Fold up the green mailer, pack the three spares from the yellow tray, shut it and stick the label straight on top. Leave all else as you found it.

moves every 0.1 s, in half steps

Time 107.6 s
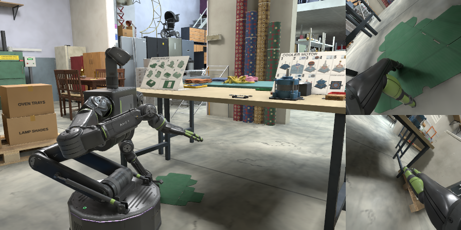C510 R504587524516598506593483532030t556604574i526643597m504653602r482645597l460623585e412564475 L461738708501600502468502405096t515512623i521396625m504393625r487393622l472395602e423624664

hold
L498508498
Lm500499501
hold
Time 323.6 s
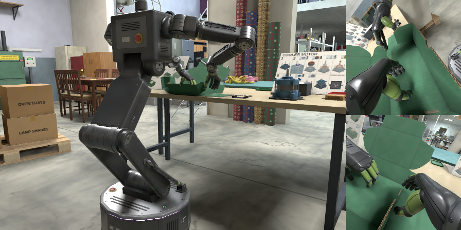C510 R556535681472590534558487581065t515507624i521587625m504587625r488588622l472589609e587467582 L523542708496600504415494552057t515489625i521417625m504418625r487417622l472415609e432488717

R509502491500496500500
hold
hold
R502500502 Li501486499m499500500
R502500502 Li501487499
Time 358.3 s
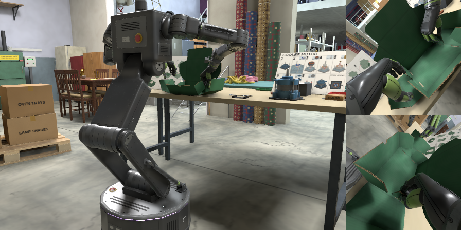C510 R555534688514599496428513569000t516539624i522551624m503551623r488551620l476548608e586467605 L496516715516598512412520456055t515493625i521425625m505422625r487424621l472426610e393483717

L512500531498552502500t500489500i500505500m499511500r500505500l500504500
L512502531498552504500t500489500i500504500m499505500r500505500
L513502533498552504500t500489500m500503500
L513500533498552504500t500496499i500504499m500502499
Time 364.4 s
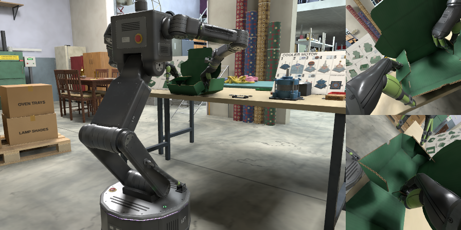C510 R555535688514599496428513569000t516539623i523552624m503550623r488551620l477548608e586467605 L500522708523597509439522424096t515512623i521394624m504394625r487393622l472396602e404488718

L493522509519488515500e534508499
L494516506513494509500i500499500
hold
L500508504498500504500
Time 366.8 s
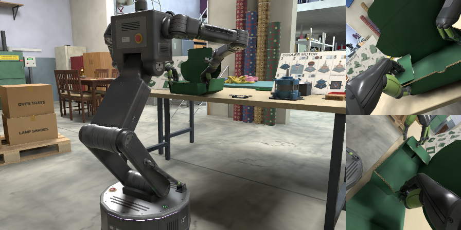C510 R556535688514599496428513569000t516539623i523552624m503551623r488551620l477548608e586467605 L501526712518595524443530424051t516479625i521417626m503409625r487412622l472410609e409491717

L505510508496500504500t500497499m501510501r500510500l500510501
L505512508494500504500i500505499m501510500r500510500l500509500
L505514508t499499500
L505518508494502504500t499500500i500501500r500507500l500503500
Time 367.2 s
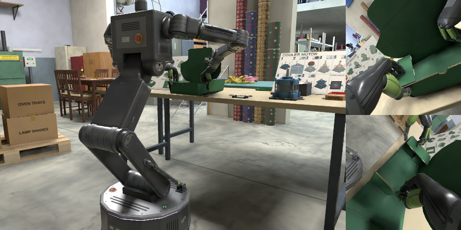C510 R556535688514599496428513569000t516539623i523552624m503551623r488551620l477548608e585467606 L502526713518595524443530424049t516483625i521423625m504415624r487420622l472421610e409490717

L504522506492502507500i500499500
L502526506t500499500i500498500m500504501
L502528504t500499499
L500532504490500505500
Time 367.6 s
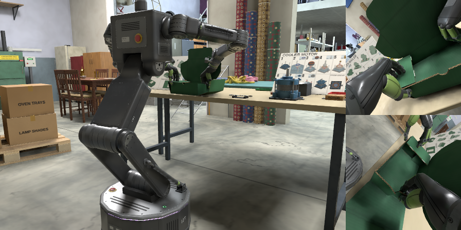C510 R556535688514599496428513569000t516540623i523552624m503551623r488551620l477549608e585467606 L502526714517596524442530424052t515486624i521421625m504418624r487422621l473422610e410490717

L500536504i500499500
Lt500498500
hold
L498536502488502507500
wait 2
R502516496496500502500t503526488i498489495m501494498r500499500l497500501 Lt500498500
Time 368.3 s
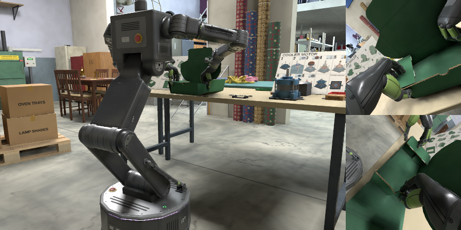C510 R556535688514599496428513569000t516540623i523552624m503551623r488551620l476549608e585467606 L503526714517596524442530424053t515487624i521420625m503418624r487423621l473422610e410490717

R500508498498500500500t501509497i499496498m501498499l499500500
R500504500t500499500i500501500m500501500r500501500l500501500
R498502500498500502500t500497500i500503500m500503500r500504500l500503500
R498500500t500495500i501505500m499505500r500506500l500505500
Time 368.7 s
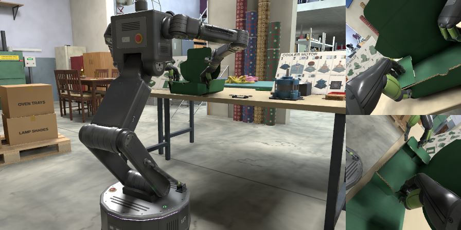C510 R555535688514599496428513568003t515536624i523555624m503553624r488553620l476551608e586467605 L503526714517596524442530424053t515487624i521420625m503419623r487423621l473422610e410490717

R500498500t500483500i501517500m499518501r500517501l496522501
R498484498t500479500i499522501m500521501r500521501l497526501 Lm501501502
R494466496t500485500i498517501m501513501r500517501
R490454495m501509501r500510500l500510499
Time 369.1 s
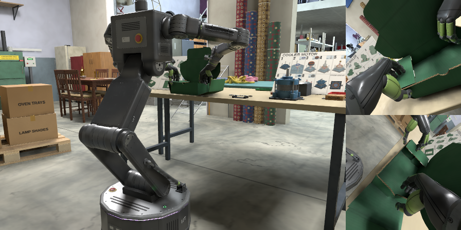C510 R554530687514599496428512568043t515517624i522576625m503573625r488575622l473577609e586466604 L503526714517596524442529424053t515487624i521420625m503419623r487423621l473422610e410490717

R487450491e507470487
R489442489m501504500
R489442489
R494464494
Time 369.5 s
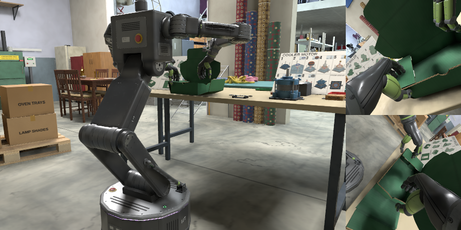C510 R552519684514599496428512569046t515516624i521577625m504577625r488578621l473579609e587460601 L503526714517596524442529424053t515487624i521420625m503418623r487423621l473422610e410490717

R498490500
hold
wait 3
R500502506
hold
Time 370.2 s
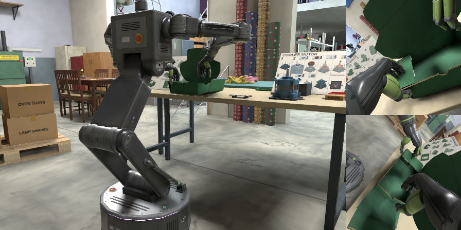C510 R551517684514599496428513568047t515516624i521577625m504577625r488578621l473579609e587459602 L503526714517596524442529424053t515487624i521420625m503418623r487423621l473422610e410490717

hold
R502502504
hold
R506500498
R532492473505504508500
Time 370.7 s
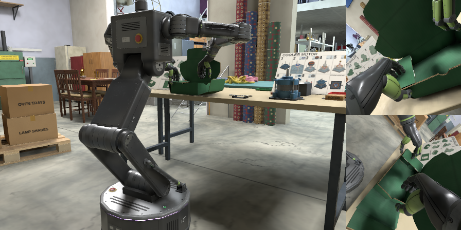C510 R552517684514599496428513568047t515516624i521577625m504577625r488578621l473579609e587459601 L503526714517596524442529424053t515487624i521420625m503419623r487423621l473422610e410490717

R562486445509508515500
R577486430512510519500
R577486430512510519500
R573488436514508521500
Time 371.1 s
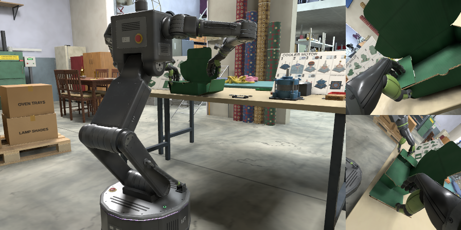C510 R566514670501600504432498574047t515516624i521577625m504578625r488578621l473579609e588460579 L503526714516596525442530424053t515487624i521420625m503418623r487423621l473422610e410490717

R570494440518506525500
R562506447526500530500
R555518456533494534500
R546528466535492531500e492508481
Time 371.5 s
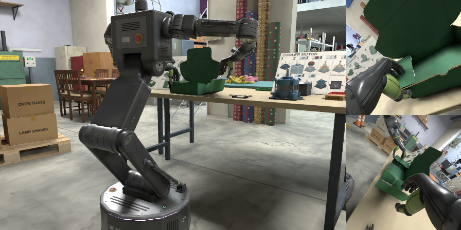C510 R578515658479595522436469571047t515516624i521577625m504578625r488578621l473579609e584460565 L503526714517596525442530424053t515487624i521420625m503418624r487423621l473422610e410490717

R534534477532494528500e498520502
R518546495522496520500
R501558508513498513500
R491562517509498507500e498546522
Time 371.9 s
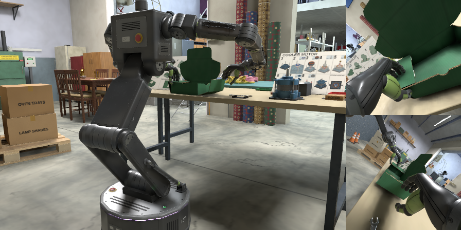C510 R582522656464585537441448562047t515516624i521577625m504578625r488578621l473579609e584466567 L503526714516596525442530424053t515487624i521420625m503418624r487423621l473422610e410490717

R485560519504498506500e494552521
R478536526504500506500e493542515
R473508534504500504500e492528507
R469488535502500502500e496518504
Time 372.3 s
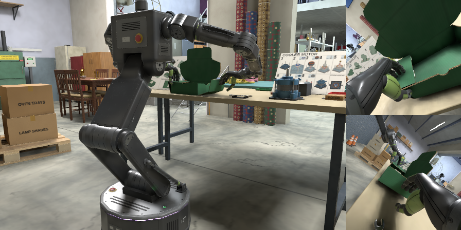C510 R577531661460581542443442558047t515516624i521577625m504577625r488578621l473579609e583475570 L503526714516596525442530424053t515488624i521420625m503418624r487423621l473422610e410490717

R471478534e496510500
R472474532e498508502
R472472532e498508502
R471476534e496512502
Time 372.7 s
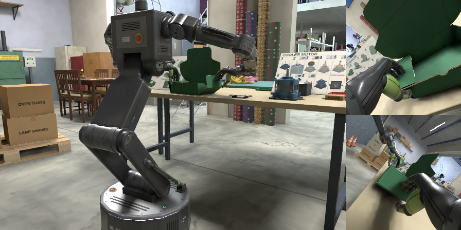C510 R571526667460581542443442558046t515516624i521577625m504577625r488578621l473579609e582477571 L503526714516596525442530424053t515488624i521420625m503418624r487423621l473422610e410490717

R471480534500500502500e497516510
R469486537e497516512
R467488539e497516516
R467492539
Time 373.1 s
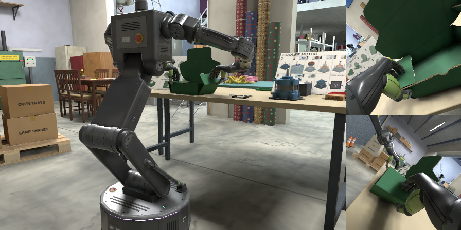C510 R564522674459581542444441558046t515516624i521576625m504577625r488578621l473579609e582481573 L503526714516596525442530424053t515487624i521420625m503418624r487423621l473422610e410490717

R467496539
R467502539i499502500
R469508539
R469510539498500498500
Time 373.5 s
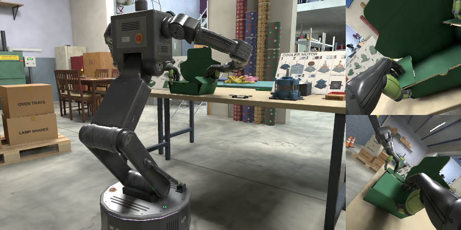C510 R556522682459581542444441558047t515516624i521578625m504577625r488578621l473579609e581484579 L503526714517596525442530424053t515487624i521420625m503418624r487423621l473422610e410490717

R471508534
R482506523498500498500i501499500
Ri501500500r500497500l499497500
Rt500506500i500497500m500499500r500495500l499496500
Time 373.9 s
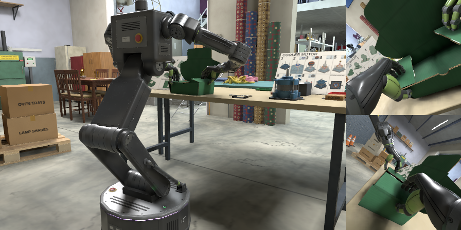C510 R552523686460582541443443558048t515515624i521578625m504578625r488577621l473579609e581486582 L503526714517595525442530424053t515487624i521420625m503418624r487423621l473422610e410490717

Rt500508500i500497500m500498500
R500502504498500498500i500497500l500498500
R498506506491500489500t500507499i500497500m500497500r500498500l500498500
R494510506486500477500t500507499i500497500m500497500r500498500l500497500
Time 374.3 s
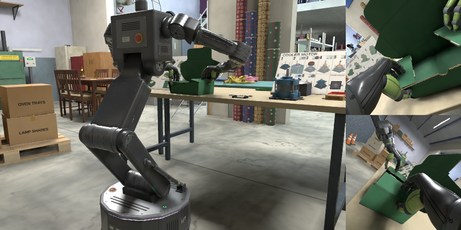C510 R553524686463584539441446560042t516519624i521575625m504576625r488572621l472575609e582484583 L503526714516595525442530424053t515487624i521420625m503418624r487423621l473422610e410490717

R495512508484502471500m500497500r500498500e517464513
R495514508484502471500e515464515
R494518506488502469500e511470515
R494520506492504469500t500505500i500497500m500498500r500498500l500498500
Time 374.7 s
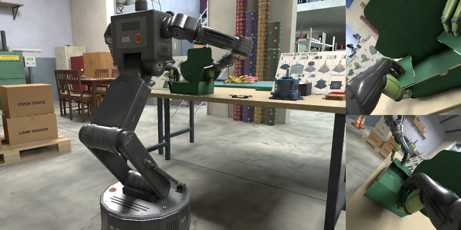C510 R553527686484594530432467565036t515522624i521573625m504574625r488571621l472573609e585477585 L503526714516596525442530424053t515487624i521420625m503418624r487423621l473422610e410490717

R494524504494504468500
R494526504497504466500t500505500i500497500m500498500r500498500l500498500
R494530502502504468500t500506499i500497499m500498499r500497500l500497500
R496532500504504470500i500497500m500497500
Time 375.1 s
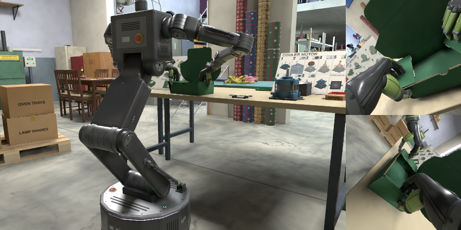C510 R552531686508595529428485568030t515526624i521570625m504571625r488568621l472570609e586474587 L503526714517595525442530424053t515487624i521420625m503418624r487423621l473422610e410490717

R498536500502504474500i500497500r500498500
R500534500500504480500t501503500l500499500
R502522500499504488500t501502500m500499500r500498500l500498500
R502512500t501500501
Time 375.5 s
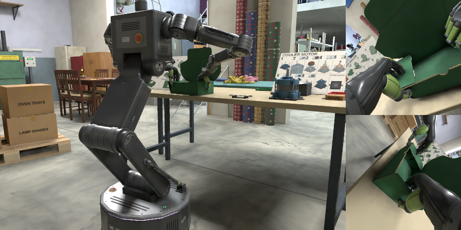C510 R552536686522593531429494570027t515528623i521570625m504569625r488566621l472568609e585476588 L503526714517595525442530424053t516487624i521420625m504418624r487423621l473422610e410490717

R504508502498500498500t500499500i500498500
R504508502t500498500
R504508500498500498500t501500500i500497500
R504512498499502490500t500506499i500495499m500499500
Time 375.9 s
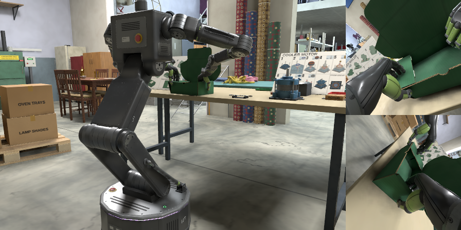C510 R552537686524592531429495570028t515527624i521570625m504569625r488565621l472567609e585476588 L503526714517595525442530424053t516487624i521420625m504418624r487423621l473422610e410490717

R506518496499506482500t501513497i500491498m500497499
R506522496500506480500t501513496i500491498m500496499
R506524496502506480500t502512497i500490498m500495499r500498500l500498500
R506528496504506480500t502508498i500493499
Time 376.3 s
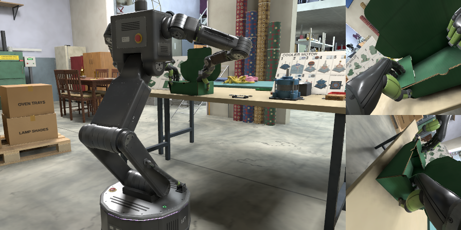C510 R553538685537587532431502573018t514533622i521567624m504566624r488564621l472566609e584479588 L503526714517595525442530424053t516487624i521420625m504418624r487423621l473422610e410490717

R504532496507504481500t502505499
R504534496511502481500t502502500i500497500m500500501
R506534496513502483500t502499501i500498500m500501501
R504534496513502483500t502497501i500499500
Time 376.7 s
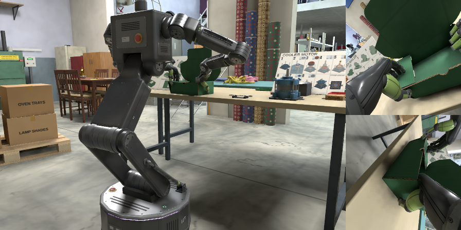C510 R553541685548578539433504574019t515532623i521566625m504566625r488563621l472565609e581485585 L503526714517595525442530424053t516487624i521420625m504418624r487423621l473422610e410490717

R505542492511500483500t500498500m500501500
R507544489509500485500t499501500i500498500m500499500l500498500
Rt499501500i500499500m500499500
hold
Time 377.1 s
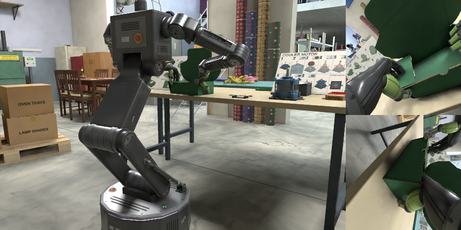C510 R553541686553574542433505574021t515529624i521566625m504565625r488563621l472563609e581487585 L502526714517595524442530424053t516487624i521420625m504418624r487423621l473422610e410490717

hold
R507544489t500500501
R507542489
hold
Rm500501500
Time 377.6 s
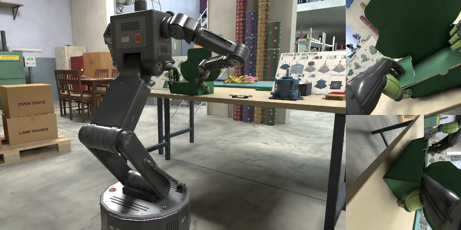C510 R553541686553574542434505574023t515528625i521566625m504566625r488563621l473563609e581487585 L502526714517595524442530424053t516487624i521420625m504418624r487423621l473422610e410490717

Rt500501499
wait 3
R507530489t500502500m500499500
R505518490t501506499i500497500m500498500
R505506490t501509498i500495499
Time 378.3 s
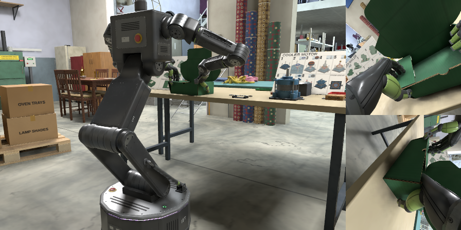C510 R552541685552575540434506575021t515530624i521566625m504565625r488563621l473563609e581487585 L503526714517595524442530424053t516487624i521420625m504418623r487423621l473422610e410490717

R508494493509498491500t501507498
R508496495t500502499i500497499
Rt499500501m500499500l500499500
R506502500t499498501i500498500
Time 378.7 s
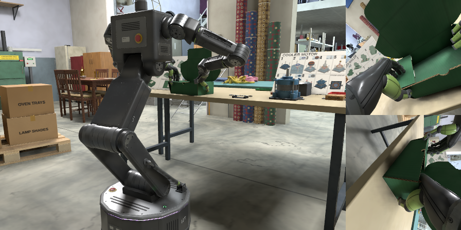C510 R553539685554573542434506575017t516533623i521565625m504564625r488563621l473563609e580487584 L503526714517595524442530424053t515487624i521420625m504418623r487423621l473422610e410490717

Ri500499500
Rt500503499i500497499
Rt502516495i499490497m500496498r500498500
Rt504529487i499483494m500492496r500497499
